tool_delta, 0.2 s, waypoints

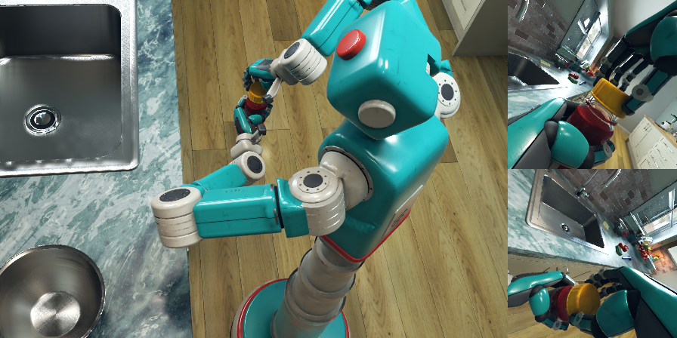R 85 851 688, 1 100 0, -73 0 68, 33, tips 9 8 82, 17 50 83, 4 53 83, -8 49 80, -18 46 72. L 97 901 703, 64 1 77, 77 3 -64, 25, tips 10 -10 81, 13 -46 82, 2 -44 82, -8 -46 79, -18 -52 72. Camera 1046, 8 85 51, 100 -9 0

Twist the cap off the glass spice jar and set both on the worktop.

R500498500500501446485t502536486i497480494m500487496r501494499l500500500 L498499500500500499485t504468489i500514496m500509495r500505499l500503500
